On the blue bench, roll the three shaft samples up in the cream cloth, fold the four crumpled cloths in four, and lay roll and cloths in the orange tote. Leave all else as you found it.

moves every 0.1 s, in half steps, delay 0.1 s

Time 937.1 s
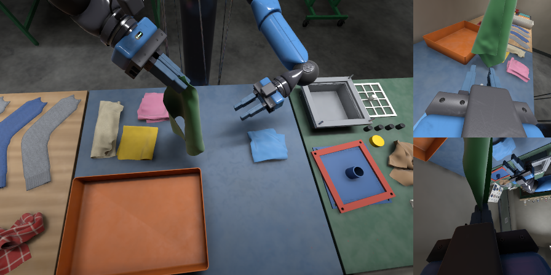C567 R494580311575556464539508592005e446590399 L533627324416534457455501589029e550591420

hold
hold
hold
hold
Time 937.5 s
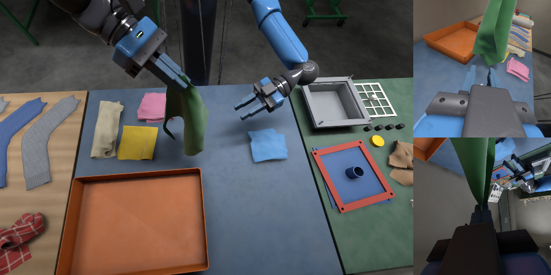C567 R494580311575556464539507592005e446590399 L533627324416534457455501589029e550591420

hold
hold
hold
hold
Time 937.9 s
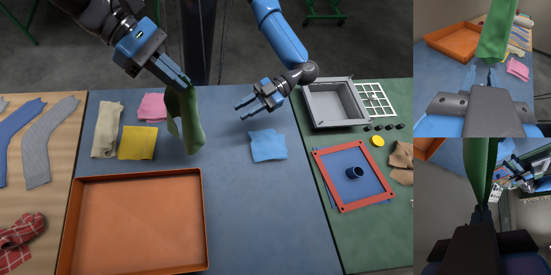C567 R494580311575556464539507592005e446590399 L533627324416534457455501589029e550591420

hold
hold
hold
hold
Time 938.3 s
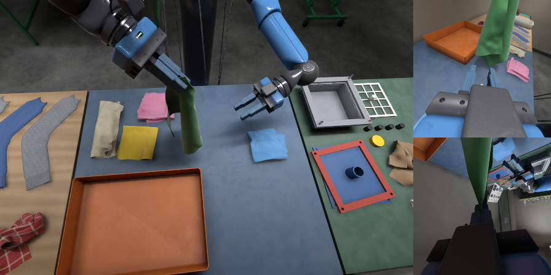C567 R494579310575555463539508592005e446590399 L533627324416534457455501589029e550591420

hold
hold
hold
hold
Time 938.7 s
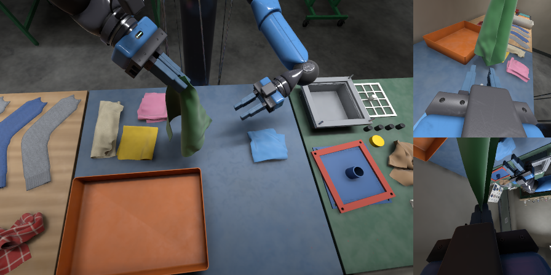C567 R494580311575556464539507592005e446590399 L533627324416534457455501589029e550591420

hold
hold
hold
hold
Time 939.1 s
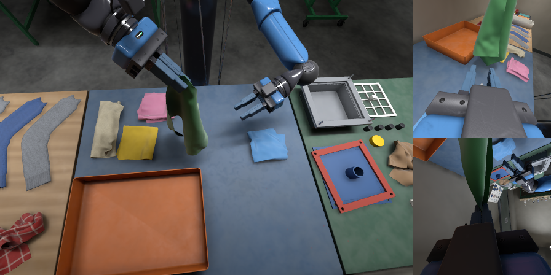C567 R494580311575555464539507592005e446590399 L533627324416534457455501589029e550591420

hold
hold
hold
hold
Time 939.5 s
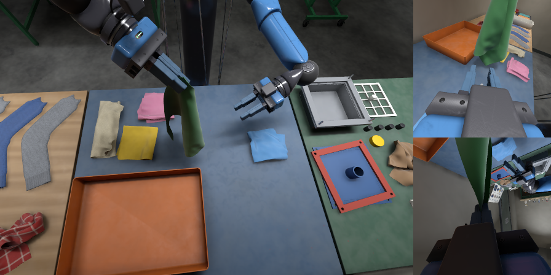C567 R494580311575556464539508592005e446590399 L533627324416534457455501589029e550591420

hold
hold
hold
hold
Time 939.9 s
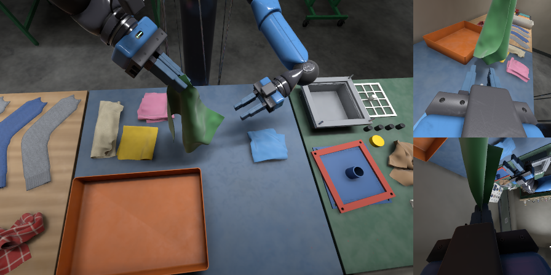C567 R494580311575556464539507592005e446590399 L533627324416534457455501589029e550591420

hold
hold
hold
hold
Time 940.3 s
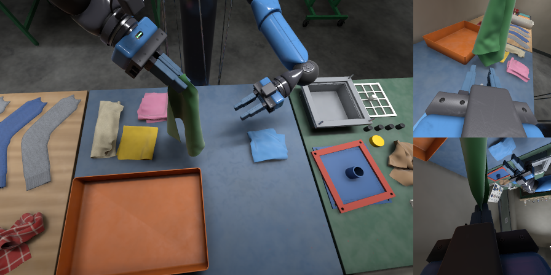C567 R494580311575556464539507592005e446590399 L533627324416534457455501589029e550591420

hold
R500500500500502500505 L498500501500498500500
R500500500500504500500 L497500503500496500503
R500498500500508500500 L493500505500494500500
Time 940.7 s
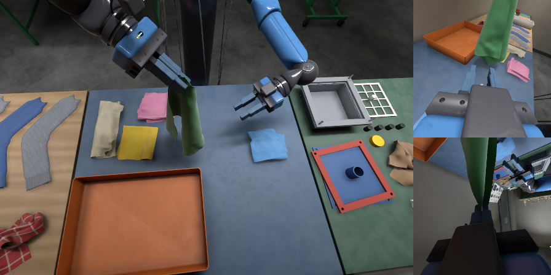C567 R494580311575556464539507592005e446590399 L533627324417534456454501589029e550590421

R500498500500510500500 L491500506498492501504
R500500500500510500505 L487500510499490503500
R503500501500514500500 L486500512501488502500
R503498501500518500500 L484500513500486500500
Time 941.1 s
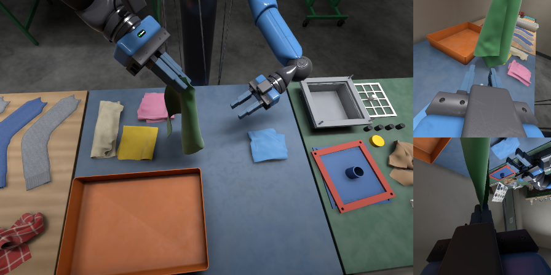C567 R494580310572556458546507589006e446590402 L530627325420533451448500585033e548590425

R503498501498520501500 L482502514498482501504
R503498501498520501500 L480502514498482501500
R501500502500520500500 L481502516498482501503
R500500500500520500500 L481502516499482503500
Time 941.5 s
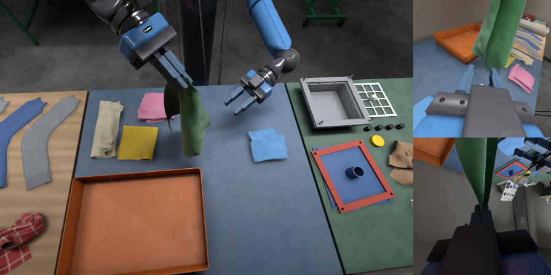C567 R495580311565556448558508581006e446591407 L526628328426533441438501578040e546588435

R500498500500520500500 L482502514499482503500
R502500499500520500500 L482502514498482501500
R502500499500520500500 L483500516498484501503
R503500501499518498500 L484500515498484501500
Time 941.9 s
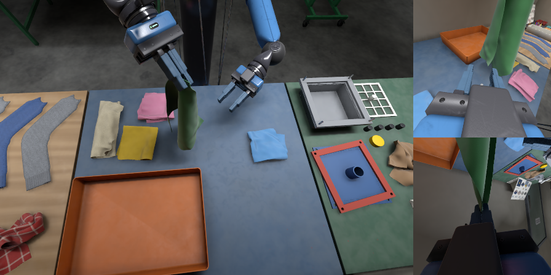C567 R495580310556556439570508571006e446591411 L522628331435532431428501569043e547585445

R501500502499516498500 L486502512500486500500
R500498500500512500500 L487502510501490502500
R500498500500510500500 L490500508499492503500
R502500499500508500500 L495500504500494500500
